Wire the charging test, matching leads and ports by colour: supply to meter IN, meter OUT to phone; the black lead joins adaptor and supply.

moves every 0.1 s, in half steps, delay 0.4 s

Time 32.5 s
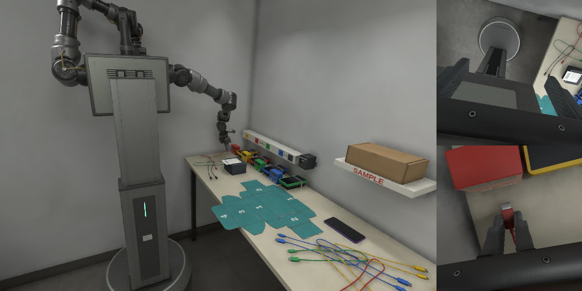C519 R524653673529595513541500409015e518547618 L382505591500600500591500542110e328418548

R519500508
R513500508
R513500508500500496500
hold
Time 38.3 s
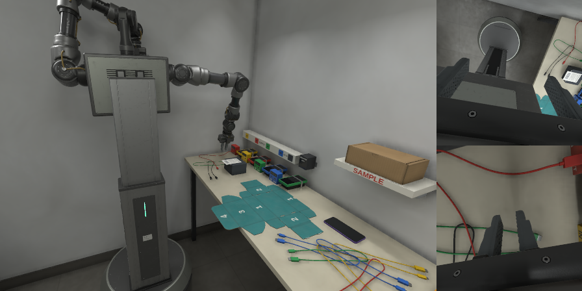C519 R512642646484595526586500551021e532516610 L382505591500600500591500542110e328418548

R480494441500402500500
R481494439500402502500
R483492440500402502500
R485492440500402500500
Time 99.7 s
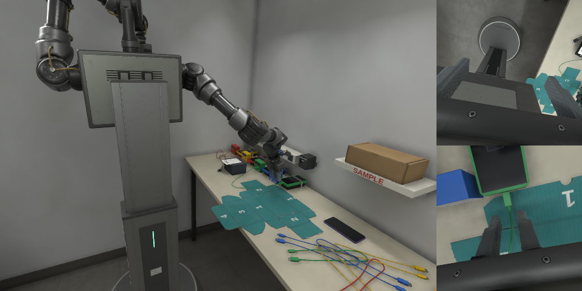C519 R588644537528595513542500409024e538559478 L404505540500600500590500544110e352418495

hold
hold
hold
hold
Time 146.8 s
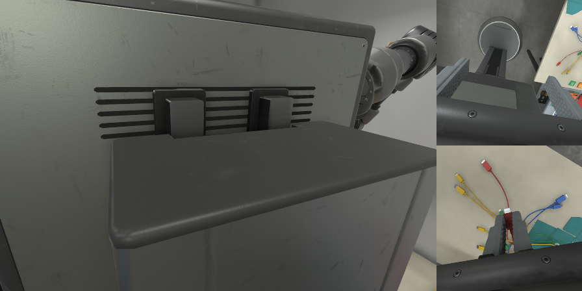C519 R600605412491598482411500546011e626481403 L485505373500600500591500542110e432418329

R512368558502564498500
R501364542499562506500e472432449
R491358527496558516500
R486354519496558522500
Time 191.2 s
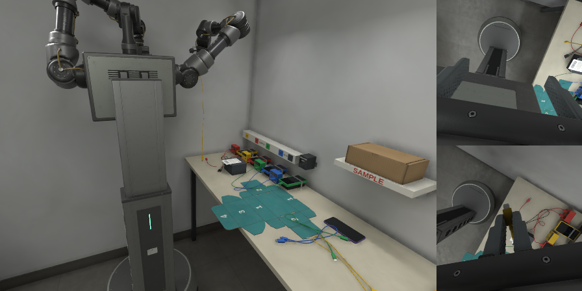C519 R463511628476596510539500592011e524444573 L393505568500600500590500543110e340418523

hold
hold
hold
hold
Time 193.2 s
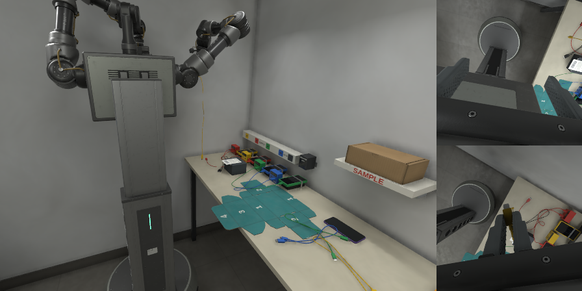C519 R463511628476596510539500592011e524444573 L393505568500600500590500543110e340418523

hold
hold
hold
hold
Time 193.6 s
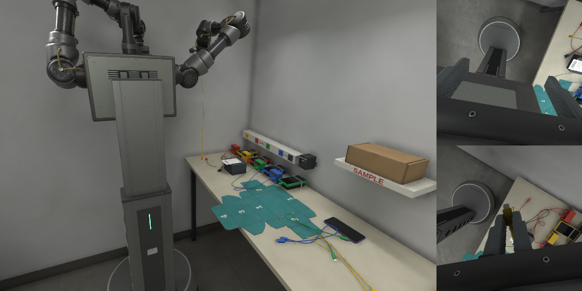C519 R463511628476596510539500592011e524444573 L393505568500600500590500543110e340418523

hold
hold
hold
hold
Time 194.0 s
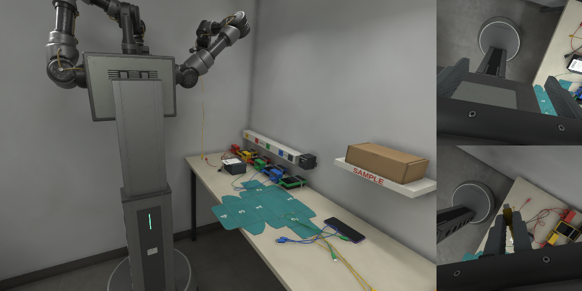C519 R463511628476596510539500592011e524444573 L393505568500600500590500543110e340418523

hold
hold
R506516503500508502500
R513540508502516502500
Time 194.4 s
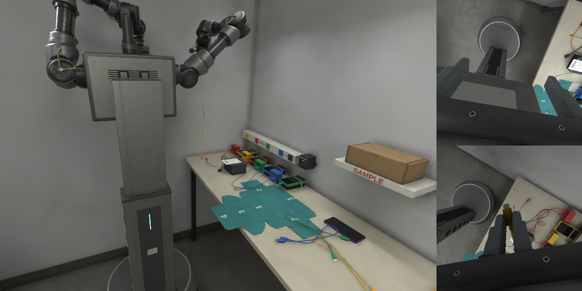C519 R463511628476596510539500592011e524444573 L393505568500600500590500543110e340418523

R527574515504530504500
R538600522505542507500
R545618525505550507500
R549624526507552507500
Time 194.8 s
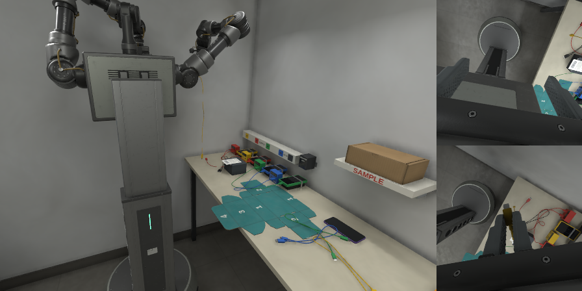C519 R463511628476596510540500591011e525444573 L393505568500600500590500543110e340418523

R549626526507552507500
R545624525508552505500
R548624523508554503500e526580519
R550626524510554503500e519568514
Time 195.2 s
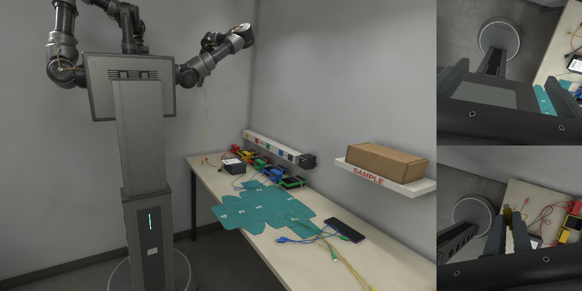C519 R470529632475595519562500578011e534458577 L393505568500600500590500543110e340418523

R552626524510554503500e512560515
R554626524510554501500
R558624525506556501500
R561622527504558500500
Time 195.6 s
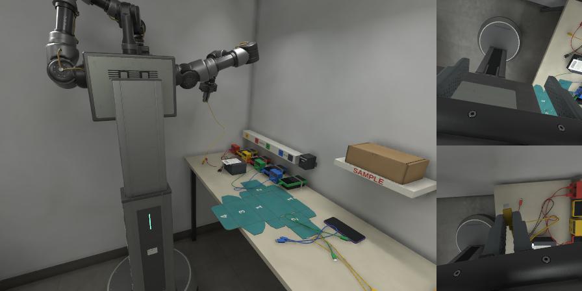C519 R479554637480593531585501552011e542477582 L393505568500600500590500543110e340418523

R566622525498560498500
R570620526494562497500
R572620526492564499500
R572618524492564501500
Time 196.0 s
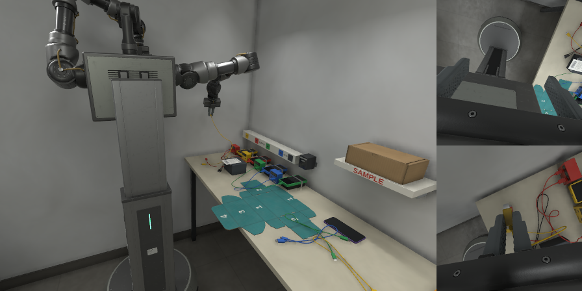C519 R489579642492591541598501518011e543490586 L393505568500600500590500543110e340418523

R572618522492564503500
R570618524494564503500
R570618524494564503500
R568618522494564503500
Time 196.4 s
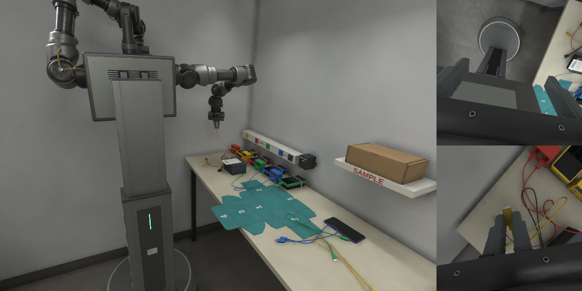C519 R500600647507592539598500483011e542507593 L393505568500600500590500543110e340418523

R568614522496564504500
R564606521498562502500
R553582516500548500500
R537556512502534500500
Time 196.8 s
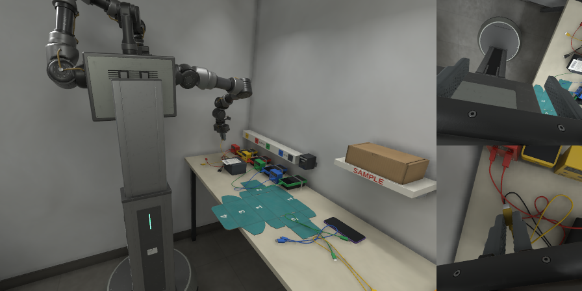C519 R515626652521594527579500439011e537527597 L393505568500600500590500543110e340418523

R521528506502518500500
hold
hold
hold
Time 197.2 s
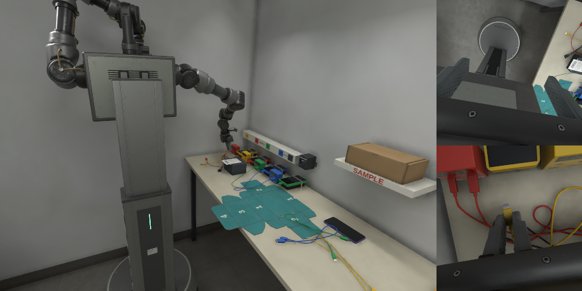C519 R526647656527595515549499413011e528544600 L393505568500600500590500543110e340418523

hold
R510502499500500496500
R520506500501500494500
R532510502503500492500
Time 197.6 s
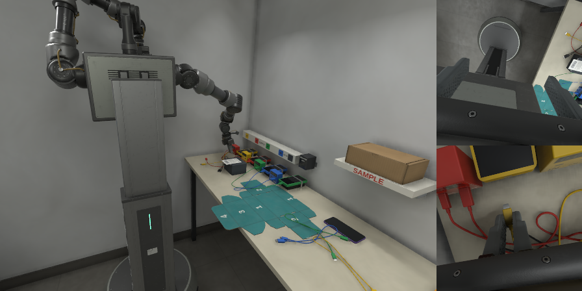C519 R529651657528595513542500409011e526548601 L393505568500600500590500543110e340418523

R540510504505500492500
R540508506
R531504508502500496500
R525500509502500496500
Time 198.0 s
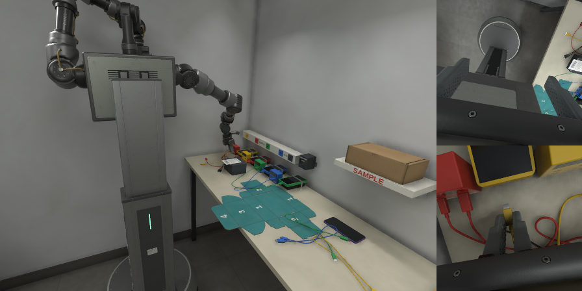C519 R531651657530594513542499409011e526548600 L393505568500600500590500543110e340418523

R523498511
R523498511501502494500
R523498511
hold
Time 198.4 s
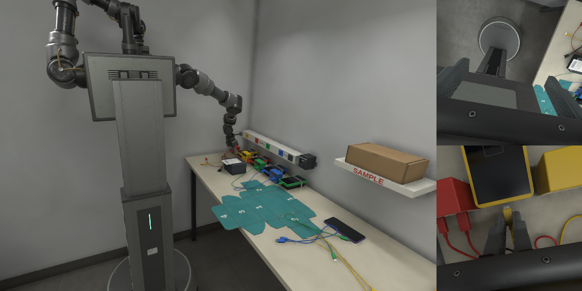C519 R538653659533593515542500409011e526549600 L393505568500600500590500543110e340418523

R519498508504500496500
R517498508
hold
hold
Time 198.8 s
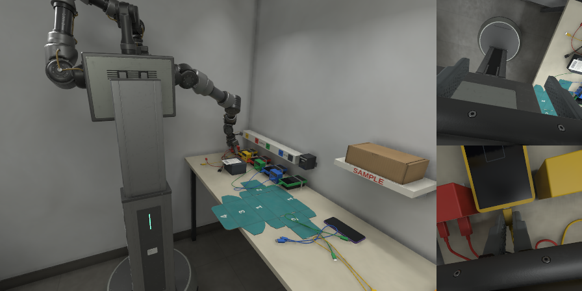C519 R539653659534593514542499409011e524550601 L392505567500600500590500543110e340418523

R515498506
R511498505
R508498503500500498500
R504498500500500500500
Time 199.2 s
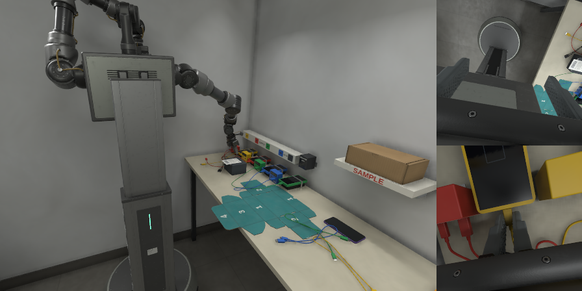C519 R539653659534593515542500409011e525550601 L392505567500600500590500543110e340418523

R500498500
R498498498
R498498498500500500500
hold
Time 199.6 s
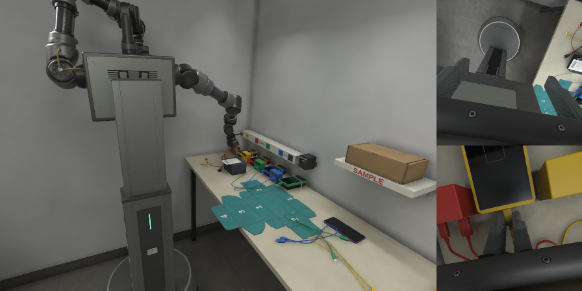C519 R539653659533593515542500409011e525549600 L393505568500600500590500543110e340418523

hold
R498498498500500500510
R498498498500500500509
hold
hold
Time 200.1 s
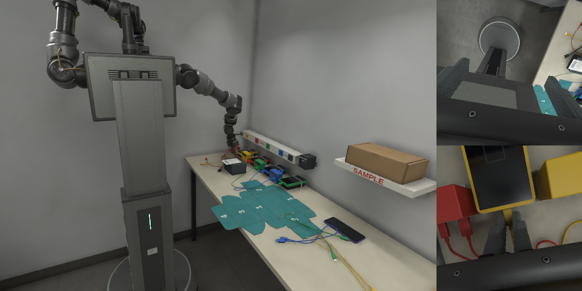C519 R539653659533593515542500409011e525549600 L393505568500600500590500543110e340418523

R498498500
R492486497e506484505
R483470492
R464458484500488500500
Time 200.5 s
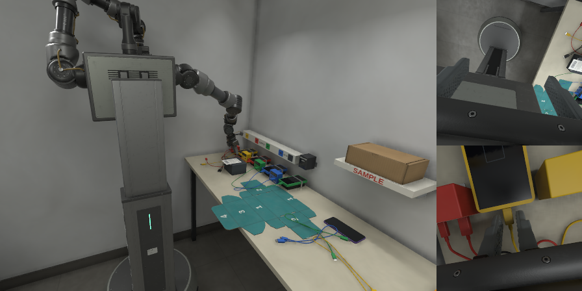C519 R539653659533593516542500409020e525549600 L393505568500600500590500543110e340418523

R445458474500474500504
R435472469498450500500
R435488469498430502500
R439500469498416502500
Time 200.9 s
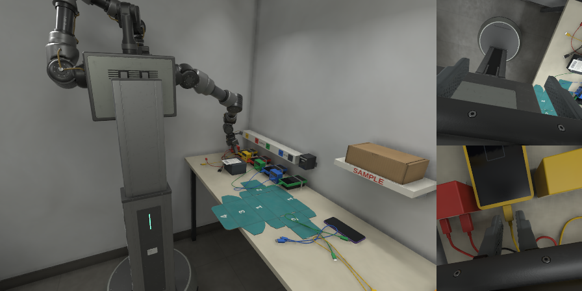C519 R538650658533593515542500409020e527546600 L393505568500600500590500543110e340418524

R441502469498410502500
R439504467498406502500
R439504467498406502500
R439504465498408502500
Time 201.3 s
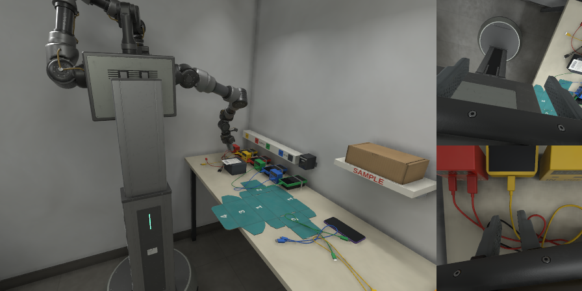C519 R526644653527593524567499426024e533538597 L393505568500600500590500543110e340418524

R439504465498408502500
R438504463498408500500
R440504463498408500500
R442504461498406500500
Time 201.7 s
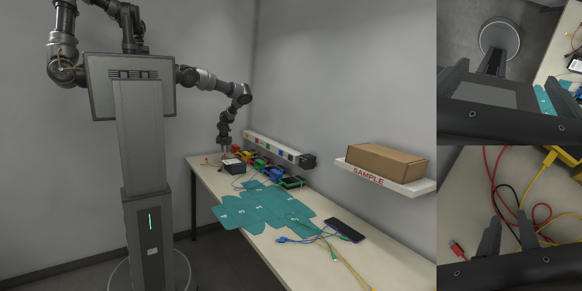C519 R514645647508594534598499479024e538532593 L393505568500600500590500543110e340418524

R442502461498406500500
R442504459498408500500
R442504457498408498500
R444504458498408498500
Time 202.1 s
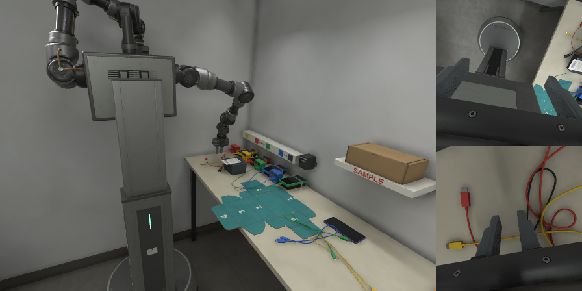C519 R503646639487594531592499540024e539530592 L393505568500600500590500543110e340418524

R444504458498408498500
R448504458498410498500
R452502460498416498500
R463502470500434498500
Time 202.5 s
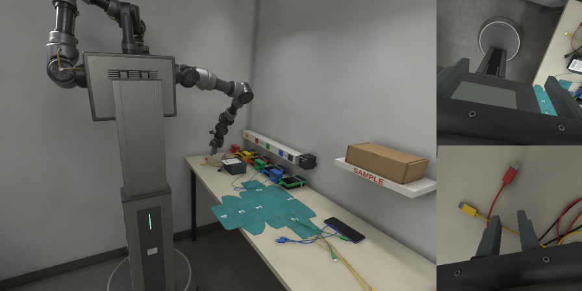C519 R492647631472595517551500586024e538531593 L393505568500600500590500543110e340418524

R474500479500454500500e484512518
R489500489500476500500
hold
hold
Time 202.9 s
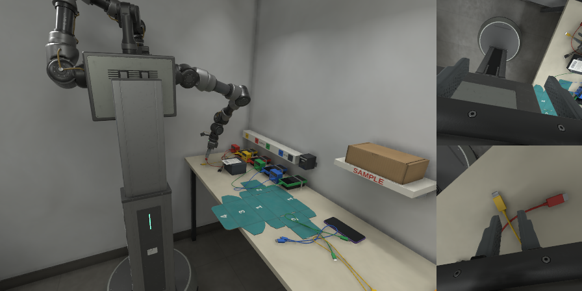C519 R481647623469595498492500600024e535536596 L393505568500600500590500543110e340418524

hold
R498512500
R496526498500502500500
R494544495498506500500
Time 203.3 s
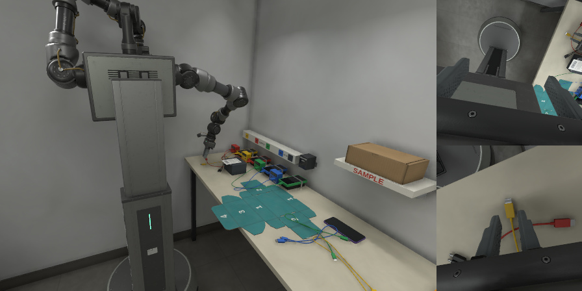C519 R478647620471595491471500596024e533537598 L393505568500600500590500543110e340418523

R496554498
R496552498500506500500
R498540498
R500526498
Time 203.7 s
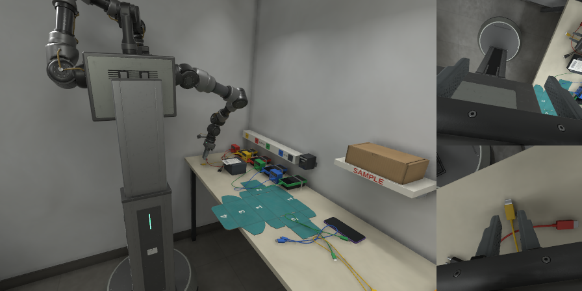C519 R478651620470595491472500596024e532539598 L393505568500600500590500543110e340418523

R498516498
R500506500
hold
hold
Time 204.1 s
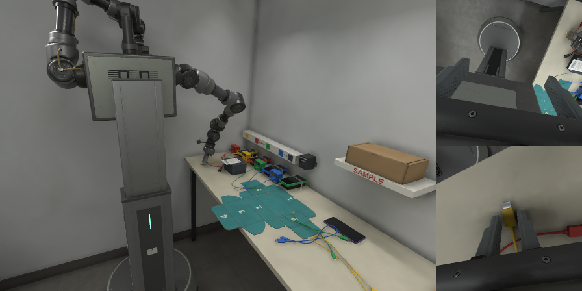C519 R477660620470595492475500597024e529546598 L393505568500600500590500543110e340418523

R500504500500500500476
hold
hold
hold
hold
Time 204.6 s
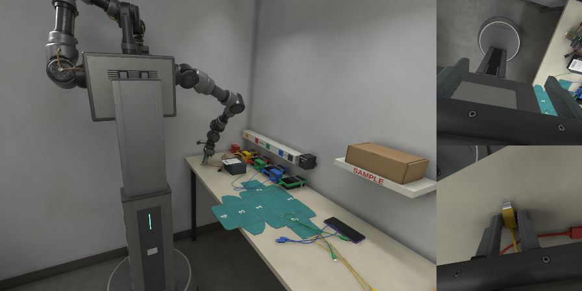C519 R477661620470595492475500597024e528547598 L393505568500600500590500543110e340418523

hold
R500486500
R502466502500504500500
R511440507500522500500
R521428508500542500500
R535430514500564500500
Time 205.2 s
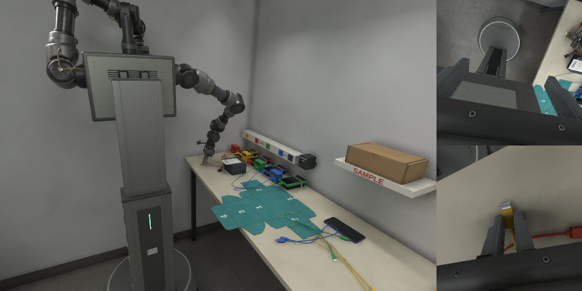C519 R477661620470595492475500597015e528547598 L393505568500600500590500543110e340418523

R543440515500580500500
R550446518500588500500
R550448520500590500500
R552450520500592500500
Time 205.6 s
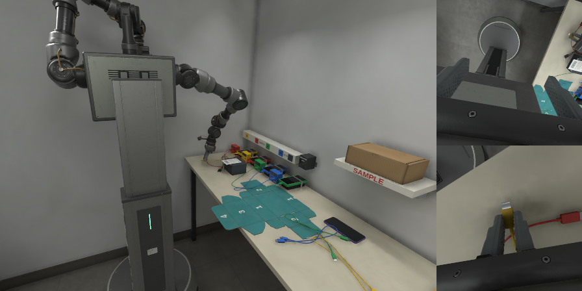C519 R479652621470595496489500599015e533539596 L393505568500600500590500543110e340418523

R554454518500594500500
R559466515502592500500
R563482513502592500500
R567504511500592500500
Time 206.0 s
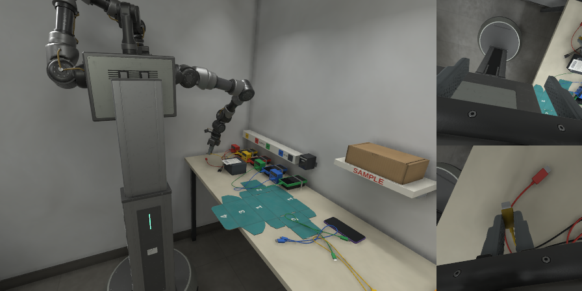C519 R489640624473595513544500590015e540525593 L393505568500600500590500543110e340418523

R571520512500592500500
R571528510500592500500
R574530508500594500500
R574530508500594498500
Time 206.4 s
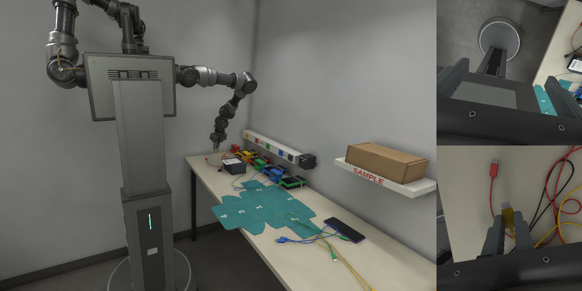C519 R500633627486595527588500547015e542515591 L393505568500600500590500543110e340418523

R572528506500592498500
R570528504500592500500
R568528504500588500500
R554524504500568500500
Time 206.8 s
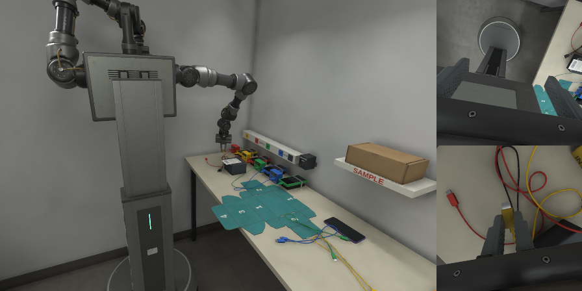C519 R514638630504595530599500486015e542518591 L393505568500600500590500543110e340418523

R536518504500544498500
R522514504500528500500e497528494
R520514504500524500500e503536476
R524514501500524500500e504544468
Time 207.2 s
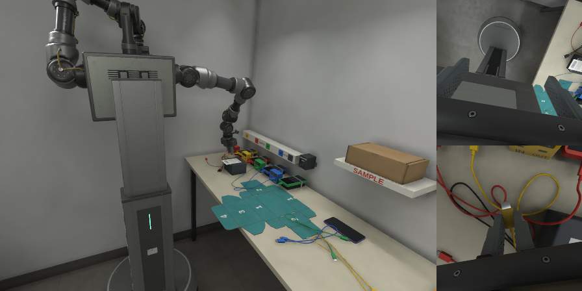C519 R528644631520595522573500431015e541525592 L393505568500600500590500543110e340418523

R528518501500522498500e501542470
R530522505500516500500
R521520506500510500500
R511512505
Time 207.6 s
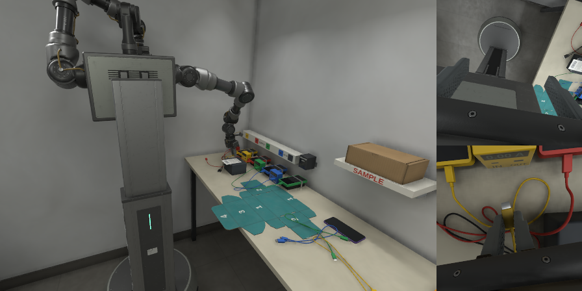C519 R534647632525596516553500415015e540531590 L393505568500600500590500543110e340418523

hold
hold
hold
hold
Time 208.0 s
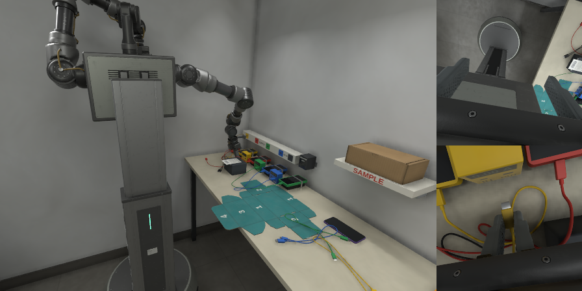C519 R539651633527596512543500410015e539538587 L393505568500600500590500543110e340418523

hold
R506502501
R516504500
R528508499
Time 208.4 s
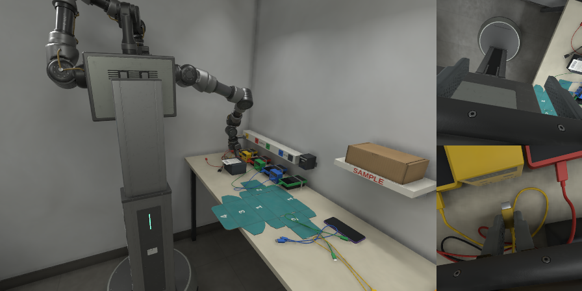C519 R539652633527595512542500409015e539539587 L393505568500600500590500543110e340418523

R536510500
R534508504
R530506505502500500500
R523502509
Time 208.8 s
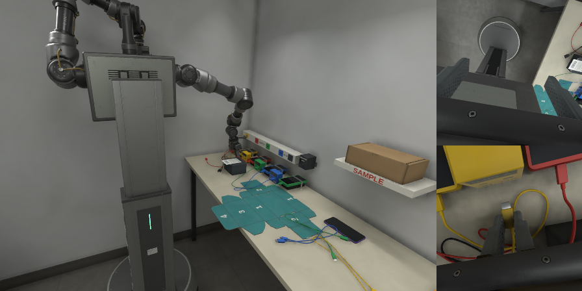C519 R541652633527595512542500409015e539539586 L393505568500600500590500543110e340418523

R521500508
R519498508500500498500
R523500511
R525500511503500494500
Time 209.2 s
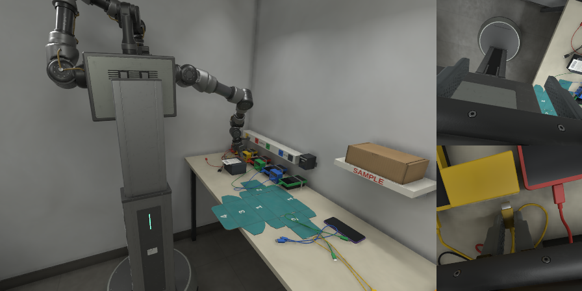C519 R547654634527595512542500409015e539539586 L393505568500600500590500543110e340418523

R525500513
hold
hold
hold
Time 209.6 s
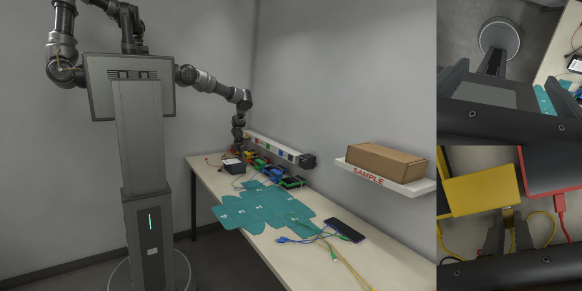C519 R549654634526596512543500410015e539540586 L392505567500600500590500543110e340418523

hold
hold
R513500508
R511500505
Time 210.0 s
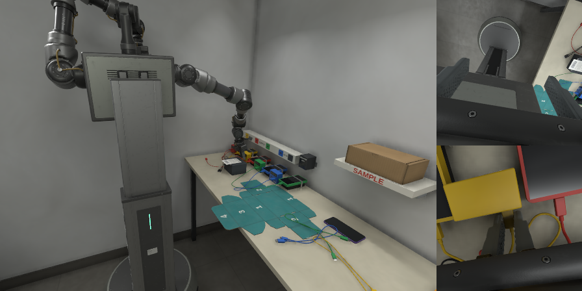C519 R550654635527596513543500410015e539540586 L392505567500600500590500543110e340418523

R506500503500500498500
R502498500500500500500
R498498500
R496498498500500502500
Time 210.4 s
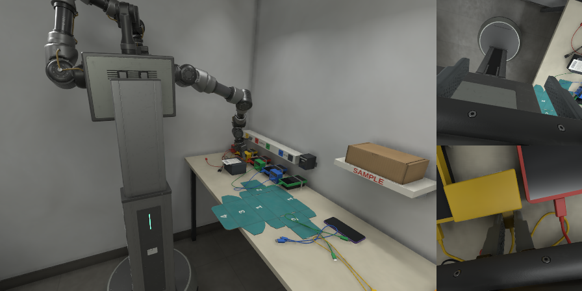C519 R550654635527596513542500409015e539540586 L392505567500600500590500543110e340418523

hold
hold
hold
R496498498500500500510
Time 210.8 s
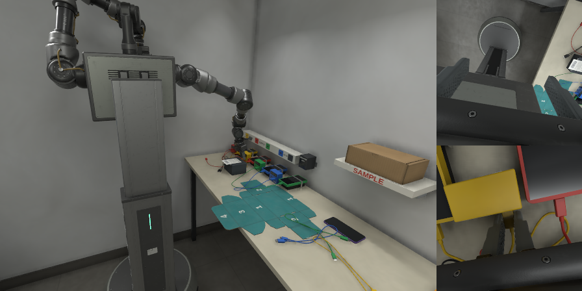C519 R550654635527596513542500409015e539540586 L393505568500600500590500543110e340418523

R496498498500500500509
hold
hold
R494492497
R487478494
